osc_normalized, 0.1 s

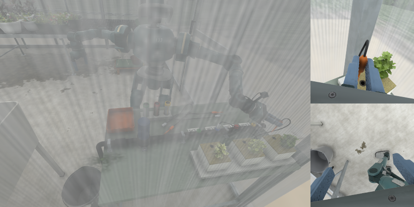R 170 -519 130, 0 0 -100, -100 0 0, 110. L 444 734 169, 24 94 -23, 97 -25 -1, 13. Base. Camera 1053 250 644, -76 -15 -63, -24 97 6

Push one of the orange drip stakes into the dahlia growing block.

[0.000, 0.000, 0.000, 0.000, 0.000, 0.000, -1.00, 0.057, 0.029, -0.012, -0.008, 0.013, 0.001, 1.00, 0.000, 0.000, 0.000]
